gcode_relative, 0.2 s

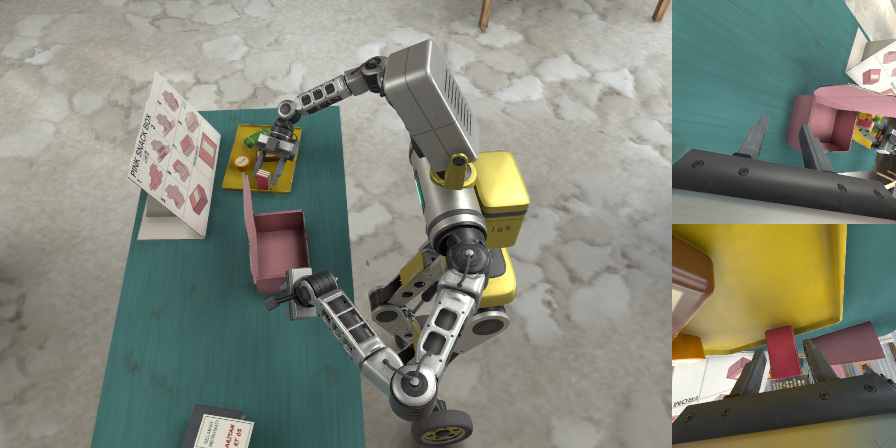R 483 -358 40, 42 71 -57, -86 51 0, 51. L 436 141 149, 36 -42 -83, 2 -89 46, 44. Base. Camera 386 942 1422, -5 -62 -78, -100 10 -1

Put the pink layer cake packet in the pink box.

T1 G91 G1 X-0.3 Y0.5 Z-0.2 A0.0 B0.0 C-0.2 S48.9
